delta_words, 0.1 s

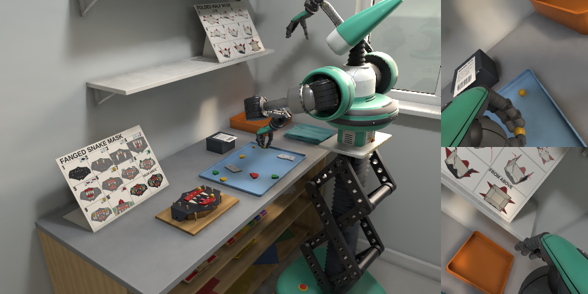R 405 257 2050, 0 100 0, -78 0 62, 96, tips 15 -12 123, 21 106 124, 4 106 125, -13 107 122, -28 104 102. L 219 783 1804, 0 100 1, 81 0 -59, 8, tips 15 -35 124, 24 -57 125, 6 -58 125, -9 -40 63, -21 -40 57. Base. Camera 827, -1 40 92, 100 2 0

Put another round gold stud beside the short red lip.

R right 0 L left 1 away 1 tipaway 0 close 8t501487496i498507497m500508497r500500497l500500498 B500500500
